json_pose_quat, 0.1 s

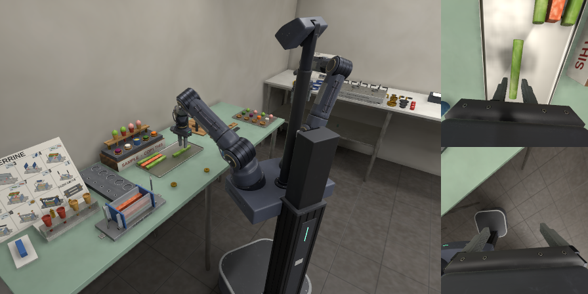R 386 -406 315, 0 0 -100, 0 -100 0, 110. L 586 284 54, 0 -1 -100, 87 49 0, 29. Base. Camera -797 742 888, 77 -40 -50, -44 -90 3
{"right": {"position": [0.386, -0.406, 0.315], "rotation": [0.000, -1.000, 0.000, 0.001], "gripper": 0.110}, "left": {"position": [0.586, 0.284, 0.054], "rotation": [0.001, 0.506, 0.862, -0.003], "gripper": 0.029}, "base": [0.000, 0.000, 0.000]}

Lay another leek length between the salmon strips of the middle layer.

{"left": {"position": [0.585, 0.286, 0.036], "rotation": [0.002, 0.506, 0.862, -0.002]}}
